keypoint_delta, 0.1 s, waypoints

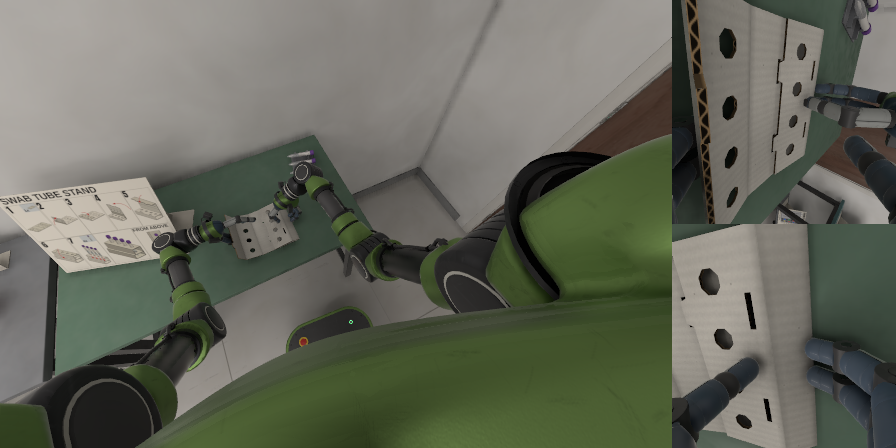R -198 811 432, -21 97 -10, 88 24 42, 34, tips 0 -28 144, 12 24 145, -12 24 145. L -325 775 369, 73 58 36, 52 -81 25, 92, tips 0 55 146, 12 -55 147, -12 -55 147. Base. Camera 832, 0 89 45, 100 0 0

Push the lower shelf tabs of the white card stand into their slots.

R501506501511503504486497492t500506499i500497500m500498500 L516478508496512499495500498t500500500i500500500m500499500 B500500499
